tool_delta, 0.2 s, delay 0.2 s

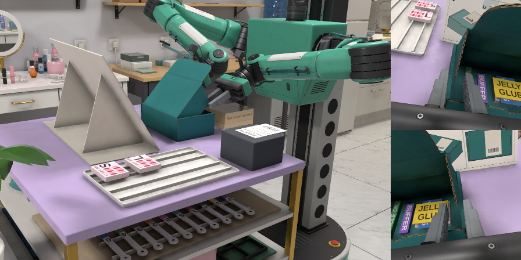R -64 315 1391, -72 44 -54, -60 0 80, 22. L 51 307 1234, -73 43 -53, -59 -1 81, 22. Base. Camera 406, 1 30 95, 100 -3 0

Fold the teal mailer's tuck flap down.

R515531464500499500500 L523466461500500500500 B500500500
